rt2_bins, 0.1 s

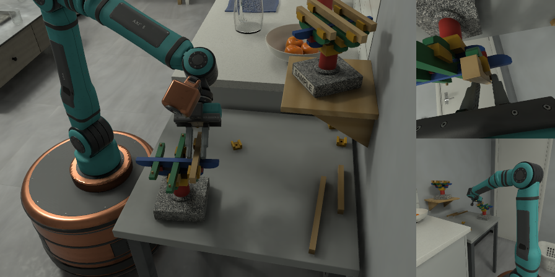R 594 -453 180, 4 -83 -56, 100 4 1, 23. Base. Camera 762 -1138 805, -15 76 -64, 99 14 -7

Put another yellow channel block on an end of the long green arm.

0 128 128 131 128 128 128 201 128 128 128
